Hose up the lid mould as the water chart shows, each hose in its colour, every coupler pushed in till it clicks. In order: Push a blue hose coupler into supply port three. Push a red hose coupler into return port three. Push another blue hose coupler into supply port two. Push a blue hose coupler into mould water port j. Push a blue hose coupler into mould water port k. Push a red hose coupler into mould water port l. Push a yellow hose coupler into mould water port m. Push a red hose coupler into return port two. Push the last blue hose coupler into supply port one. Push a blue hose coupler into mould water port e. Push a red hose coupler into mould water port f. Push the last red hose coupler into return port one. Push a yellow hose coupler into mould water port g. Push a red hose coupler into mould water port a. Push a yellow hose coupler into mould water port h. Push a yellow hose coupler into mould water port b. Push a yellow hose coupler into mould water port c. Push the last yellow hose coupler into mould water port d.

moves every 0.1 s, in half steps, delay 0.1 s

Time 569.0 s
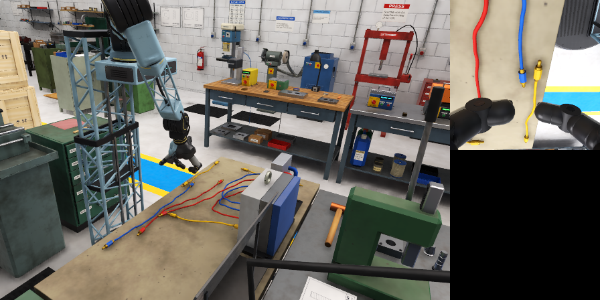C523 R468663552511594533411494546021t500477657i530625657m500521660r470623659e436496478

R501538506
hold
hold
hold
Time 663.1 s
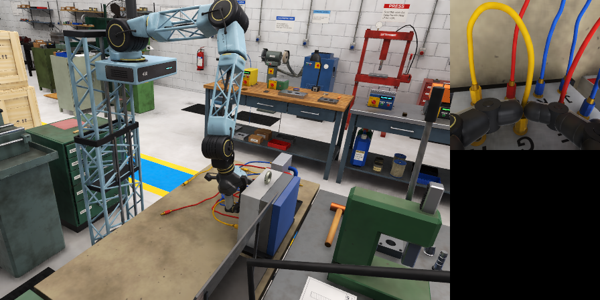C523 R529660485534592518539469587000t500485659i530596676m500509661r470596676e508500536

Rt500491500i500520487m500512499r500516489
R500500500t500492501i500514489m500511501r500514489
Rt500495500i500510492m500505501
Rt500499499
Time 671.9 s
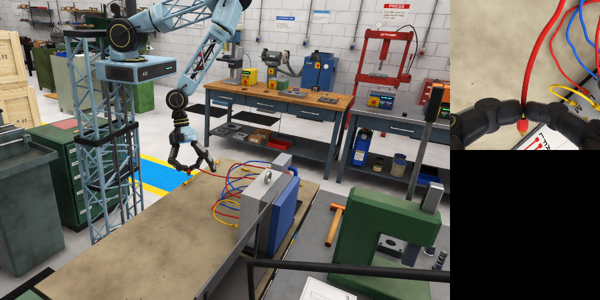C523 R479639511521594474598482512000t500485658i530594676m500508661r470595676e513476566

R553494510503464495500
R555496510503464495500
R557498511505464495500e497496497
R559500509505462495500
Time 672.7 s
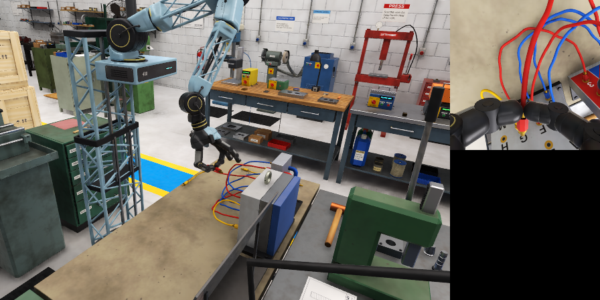C523 R505638515536593496575474561000t500485658i530594676m500508661r470595676e511473565

R571508504507462497500
R574512500507464497500e505518489
R574520490505468497500
R567528482504472499500
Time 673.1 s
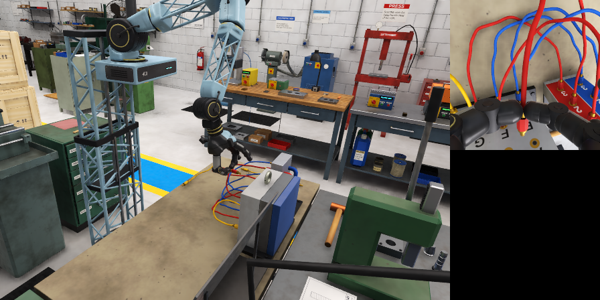C523 R521640516536593510555470578000t500485658i530594676m500508661r470595676e511474563

R554530479502484498500
R539526480
R519514490
hold
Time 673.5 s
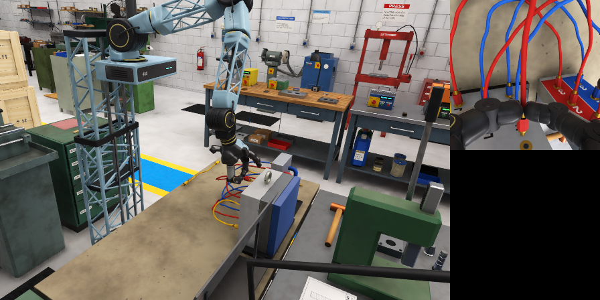C523 R532646512535592515546469583000t500485658i530594676m500508661r470595676e513482559

R500500500500500500500t500508495m500486492
Rt500506497i500499500m500490495r500499501
Rt500505497m500492495
hold
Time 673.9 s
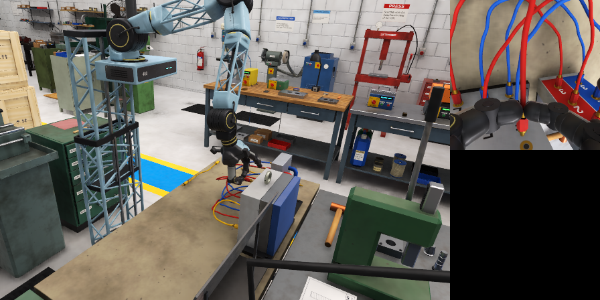C523 R532646512535592515546469583000t500485659i530594676m500508661r470595676e513482559

R498498500i500501500
hold
hold
R507498497
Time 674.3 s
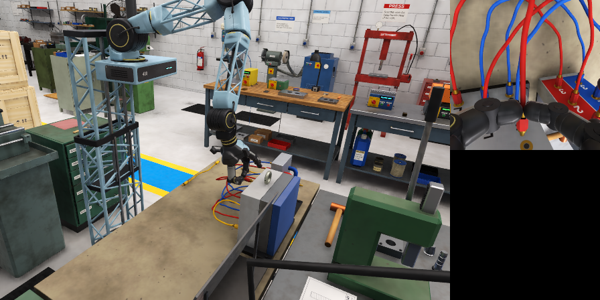C523 R532646512535592515546469583000t500485659i530594676m500509661r470594677e513482559

R513494497
R515494495
R515494495
R515494495
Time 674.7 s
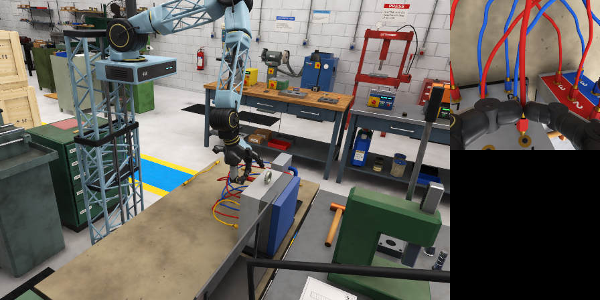C523 R534645511535592515546469583000t500485659i530594676m500509661r470594677e513482559

R515494497
R513498497
R509502496
R507504497
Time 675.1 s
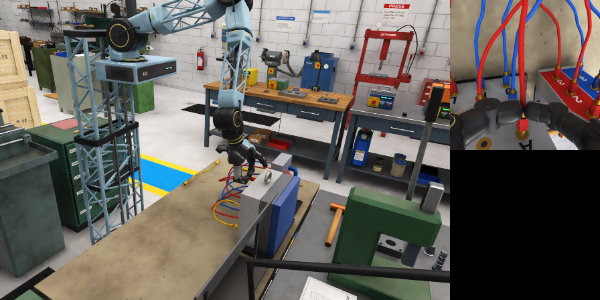C523 R537644510535592515546469583000t500485659i530594676m500509661r470594677e513482559

R507504497
R507504497
R507502497
R507500497
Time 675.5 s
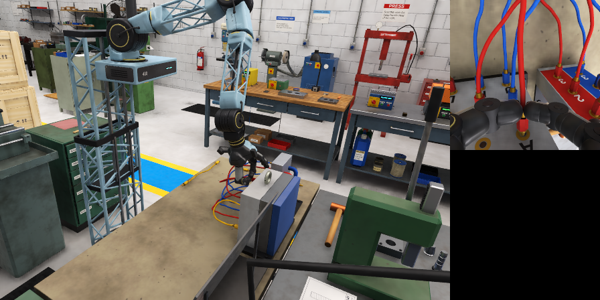C523 R539645509535592515546469583000t500485658i530594676m500509661r470594677e513483559

R507498495m500491495r500501499
Rt500506496m500489494
Rt500507496m500488493
Rt500508495m500486492
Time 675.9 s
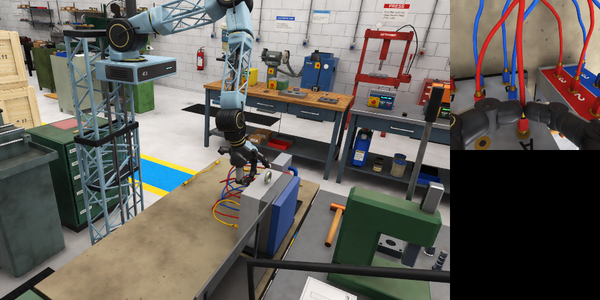C523 R539645509535592515546469583000t500485658i530594676m500509661r470594676e514483559

Rt500509495m500485491
Rt500510494m500484490
R505500497
R507500497500498500500
R509498498500496500500
R509498498500496500500
hold
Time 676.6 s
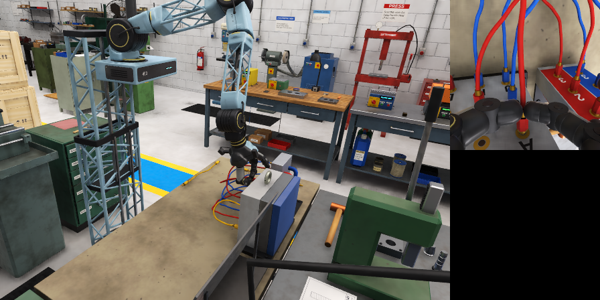C523 R540645509535592515545469584000t500485658i530594676m500508661r470595676e514483559

hold
R509498496500496498500
R512496494500494498500
R516496491500494500500
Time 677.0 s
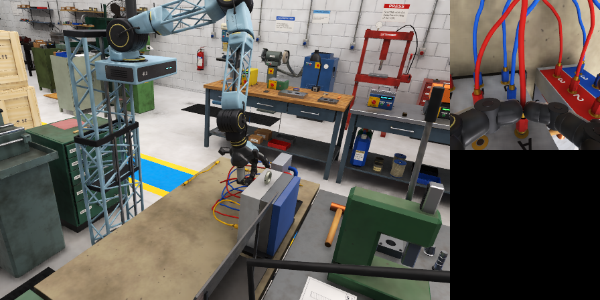C523 R540645509535592516543469585000t500485658i530594676m500508661r470595676e514484559

R521496490500494500500
R525496489
R526496485498498498500
R521496488
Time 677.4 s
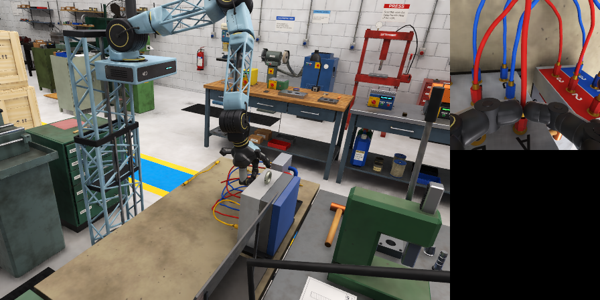C523 R542645508534592518541469586000t500485659i530594676m500508661r470595676e514485558

hold
hold
R510496494
R502498498i500501500
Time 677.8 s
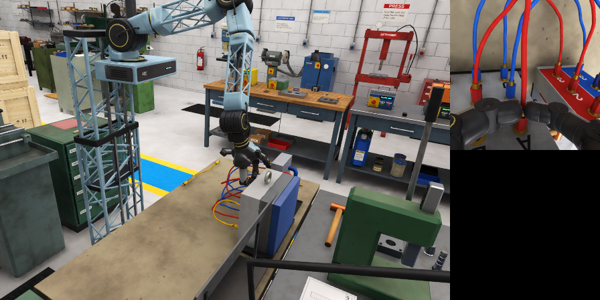C523 R542645508534592517540469586000t500485659i530594676m500508661r470595676e514485558

R500498500t500506495i500508496m500491493r500508496
Rt500498498i500517491m500503497r500517491
Rt500493500i500522486m500511499r500523487
Rt500492500i500520486m500513500r500517489
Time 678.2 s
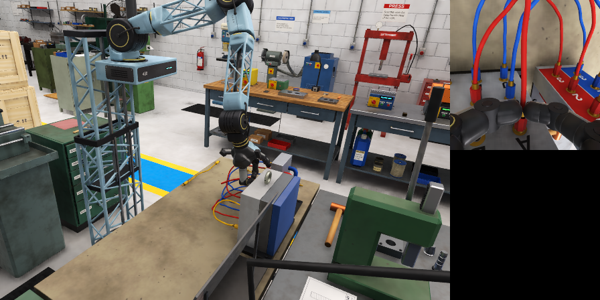C523 R542645508535592517540469586001t500484658i530601673m500509660r470601673e514484558

Rt500492501i500515488r500515489
Ri500509493m500505501r500506495
Rt500498500r500509492
R498496502i500502498r500505496
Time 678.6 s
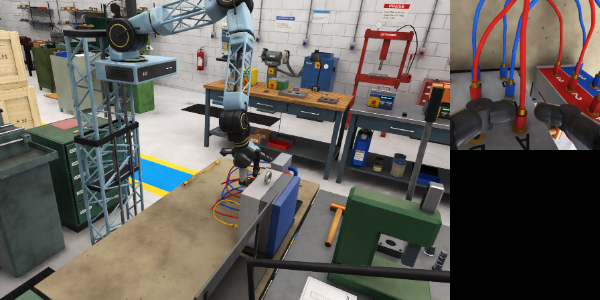C523 R542645508535592517540469586021t500477658i530622659m500521660r470619662e514484558

R488474508t500501500r500503497e497476516
R477452520500498500500r500502498
R464452549498488502500t500501500
R458466577498478502500i500501500
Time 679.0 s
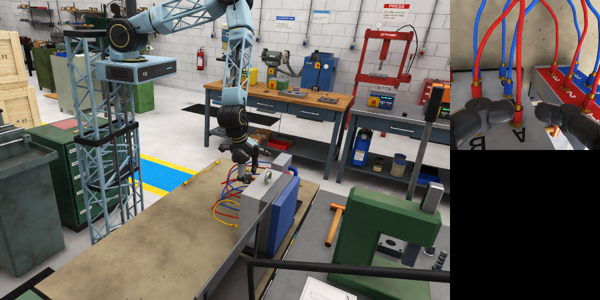C523 R539640510535592517539469587021t500476658i530624657m500521660r470624658e513479561

R459484593496472501500
R459496600494470499500
R459504601494466499500e507486561
R459508601494464499500e508494563
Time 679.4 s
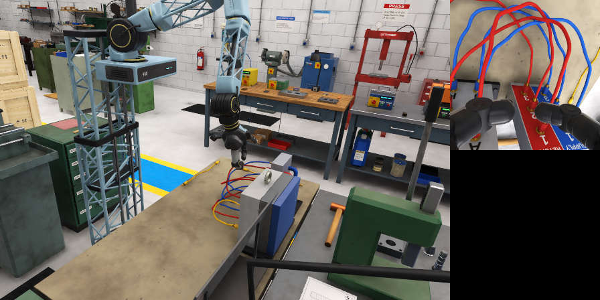C523 R531635529531593520522473594021t500477658i530625656m500521660r470624657e512470571

R462510598494462499500e508498563
R465510595494462499500e506500563
R466512589494464499500e506504563
R466512587495464497500e506508565
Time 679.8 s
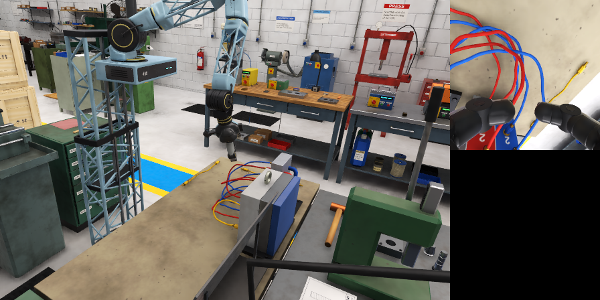C523 R522637551526594523494478597021t500477658i530625657m500521660r470624657e514469586

R466512587495462497500e504510566
R466514587497462497500e504512573
R468514587497464495500e502516572
R469516585495464495500
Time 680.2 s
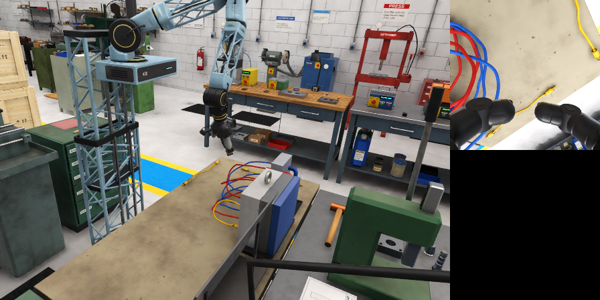C523 R515640570522594526466482592021t500477658i530625657m500521660r470624657e515472601

R466516587495462495500
R466518589497462493500
R465522591497464493500
R467528591497464493500e489536596
